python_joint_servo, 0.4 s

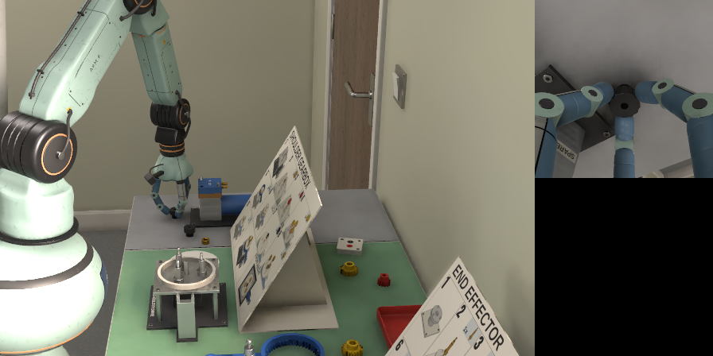R joints -36 36 121 -10 19 -51, 323 249 24, 0 1 -100, -12 99 0, 23, tips 0 -19 147, 17 10 147, -17 11 146. Torso joints 302. Base. Camera -162 -1460 878, 36 84 -40, 92 -39 0
arm.servo_j([-0.628, 0.621, 2.106, -0.182, 0.329, -0.894])
arm.gripper.move(0.023)
arm.move_thumb(0.000, -0.019, 0.147)
arm.move_index(0.017, 0.010, 0.147)
arm.move_middle(-0.017, 0.011, 0.146)
torso.move(0.302)
base.move(0.000, 0.000, 0.000)

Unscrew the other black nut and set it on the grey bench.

arm.servo_j([-0.628, 0.622, 2.107, -0.183, 0.328, -0.895])
arm.gripper.move(0.039)
arm.move_thumb(0.000, -0.027, 0.147)
arm.move_index(0.024, 0.013, 0.147)
arm.move_middle(-0.023, 0.014, 0.146)
